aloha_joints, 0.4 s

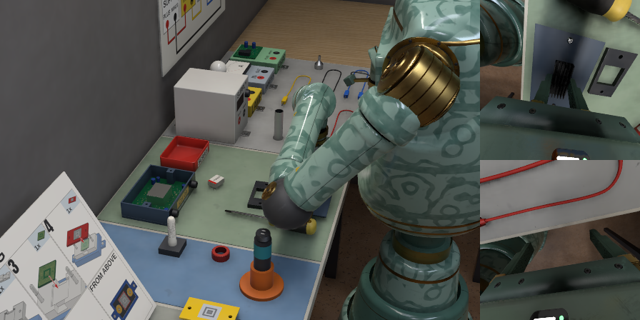R joints -28 -6 35 139 145 135 101, 148 -368 -8, 0 0 -100, 0 -100 0, 110. L joints 43 10 -80 115 92 -137 -125, 261 -14 28, 0 0 -100, 100 2 0, 31. Torso joints 359. Base. Camera 56 1288 900, 23 -82 -52, -96 -27 1
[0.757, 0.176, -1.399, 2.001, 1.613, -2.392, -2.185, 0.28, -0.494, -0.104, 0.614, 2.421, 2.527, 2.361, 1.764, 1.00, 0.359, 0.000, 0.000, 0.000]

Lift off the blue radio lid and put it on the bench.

[0.743, 0.176, -1.398, 1.991, 1.588, -2.380, -2.214, 0.00, -0.493, -0.104, 0.614, 2.420, 2.527, 2.361, 1.764, 1.00, 0.360, 0.000, 0.000, 0.000]
